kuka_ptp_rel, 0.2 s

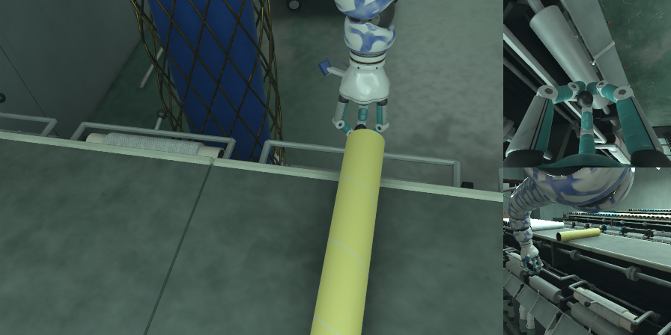R joints -29 31 -29 -3 -10 -26 -31, 425 529 1078, 22 0 -97, -49 87 -11, 4, tips 0 -11 145, 7 4 143, -9 5 144. Torso joints 778. Camera 1060 565 1767, -59 -25 -77, -25 96 -12

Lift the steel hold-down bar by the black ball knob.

PTP_REL {A1 1.19, A2 0.49, A3 0.12, A4 0.88, A5 1.37, A6 -1.30, A7 -2.26}
GRIP(8.5)
SET_thumb({thumb_x 0.0, thumb_y -1.7, thumb_z 0.7})
SET_index({index_x 1.6, index_y 0.5, index_z 0.6})
SET_middle({middle_x -2.2, middle_y 1.1, middle_z 0.5})
